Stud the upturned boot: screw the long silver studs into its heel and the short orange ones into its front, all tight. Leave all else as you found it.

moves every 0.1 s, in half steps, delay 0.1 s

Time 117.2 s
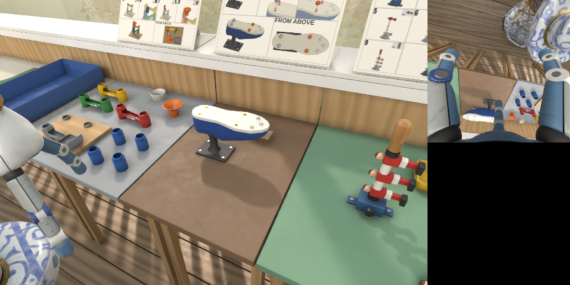C538 R434568305500600500429500571142t500418647i571541647m429541647e353509300

hold
R500496500
R500486500e500486500
R500472500e500470500
R500460500e500460500
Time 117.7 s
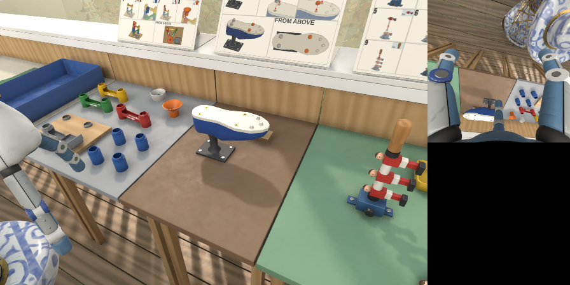C538 R434565305500600500429500571142t500418647i571541647m429541647e352506300

R500450500e500458500
R500450500e502458501
R500454500e502458501
R500458500e500458500
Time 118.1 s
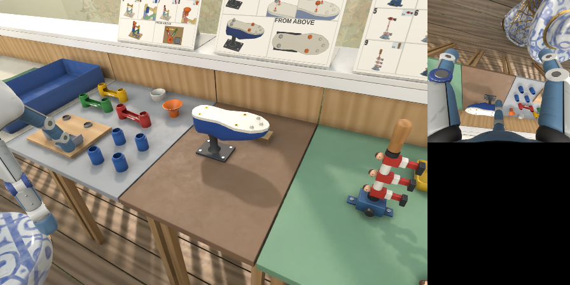C538 R434555305500600500429500571142t500418647i571541647m429541647e353497300

R500458500e500458500
R500460500e500458500
R500458500e500458500
R500456500e500458500
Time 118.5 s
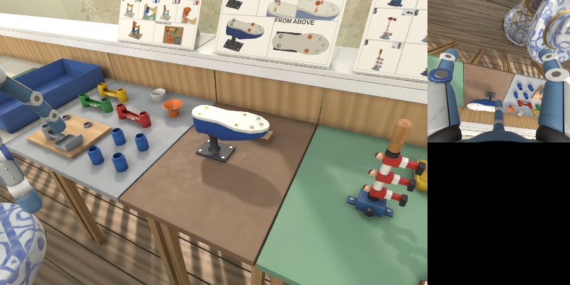C538 R434547305500600500429500571142t500418647i571541647m429541647e353491300

R500460500e500458500
R500460500e500458500
R500462500e500458500
R500470500e500458500
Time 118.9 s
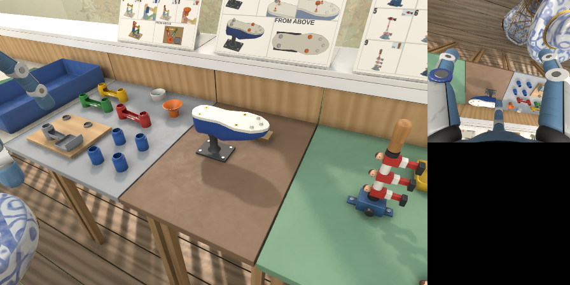C538 R434537305500600500429500571142t500418647i571541647m429541647e353479300

R500482500e500472500
hold
hold
hold
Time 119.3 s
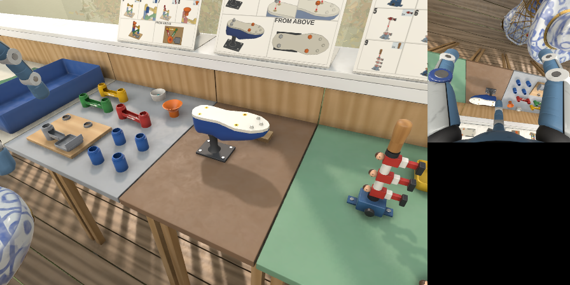C538 R434535305499600500429500571142t500418647i571541647m429541647e352475300

hold
hold
B504496502
B510490506
B518482511
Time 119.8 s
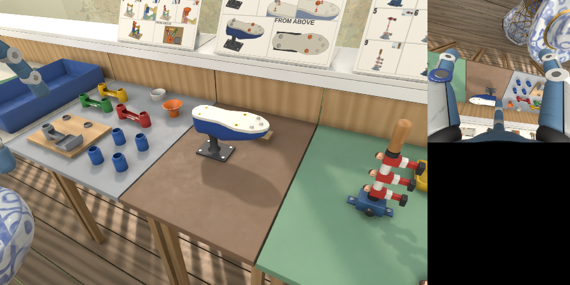C538 R436534305500600500429500570142t500418647i571541647m429541647e355476300

B525475516
B532468520
B538464523
B543459526
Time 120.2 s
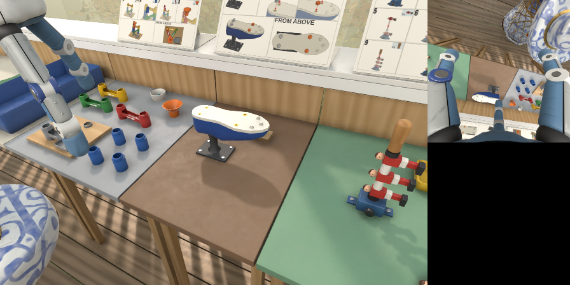C538 R454534310500600500425500566142t500418647i571541647m429541647e373476301

B546456528
B548454529
B548454529
B549453530
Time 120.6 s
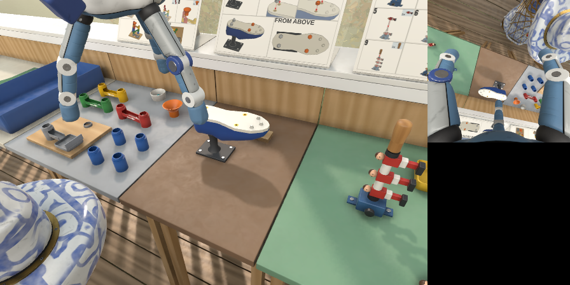C538 R481534320500600500420500560142t500418647i571541647m429541647e401476304

B548454529
B544457527
B540462524
B535466521
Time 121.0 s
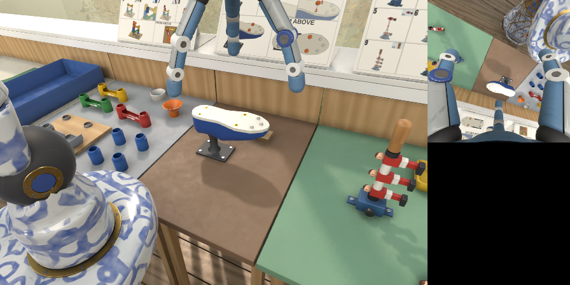C538 R506535332499600500415500553142t500418647i571541647m429541647e428476309

B530471518
B522478514
B516484510
B508492505
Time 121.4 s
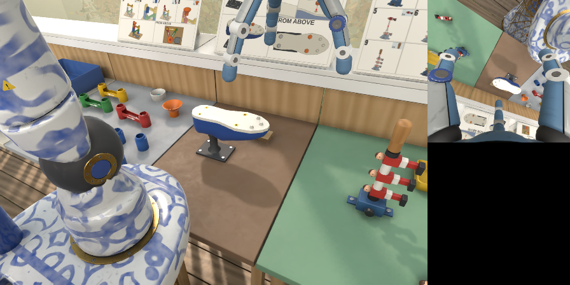C538 R518535339499600500413500549142t500418647i571541647m429541647e440476312

hold
hold
hold
hold
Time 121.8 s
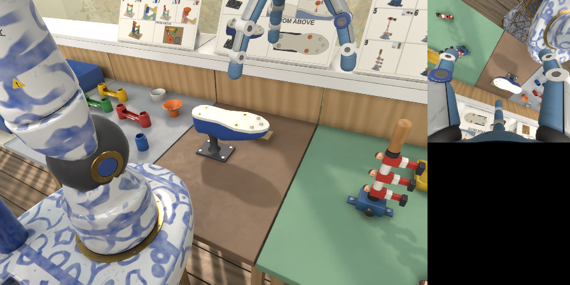C538 R519534339500600500413500549142t500418647i571541647m429541647e442476313

hold
hold
E499503
E496520
E490547
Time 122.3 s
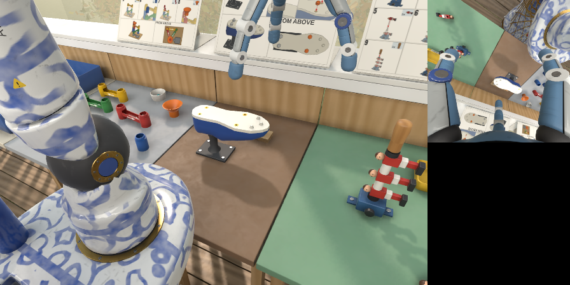C538 R519534339500600500413500549142t500418647i571541647m429541647e442476313

E486568
E485571
E489551
hold
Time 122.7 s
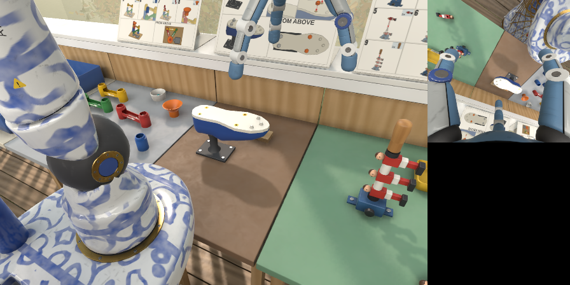C538 R519534339500600500413500549142t500418647i571541647m429541647e442476313

hold
hold
hold
hold
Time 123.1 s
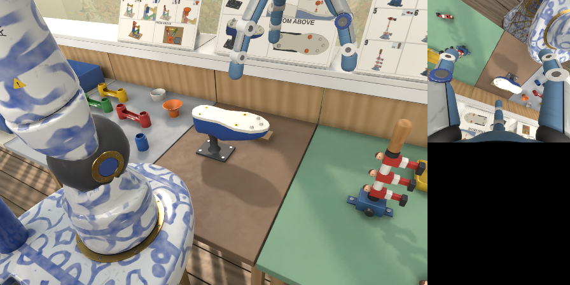C538 R519534339500600500413500549142t500418647i571541647m429541647e442476313

hold
R497512525t500502500i498499500m502499500
R495524554500498500500t500508500i493496500m507496500
R492538579500492500500t500512500i490494500m510494500
R489544593500486500500t500511500i491495500m509495500
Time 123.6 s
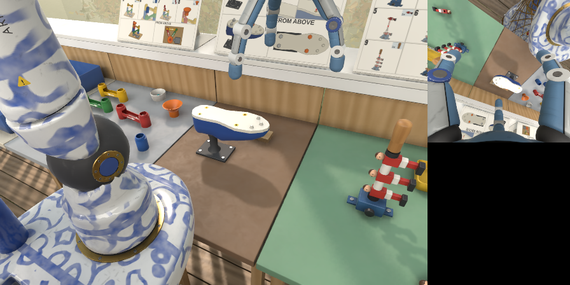C538 R518539349500600499411500546132t500426647i564537647m436537647e445475315

R488550601500480500500t500508500i491495500m509495500
R488554606503474500500t500506500i491495500m509495500
R487558608503470500500t500505500i491495500m509495500
R488560606501468499500t500505500i491495500m509495500
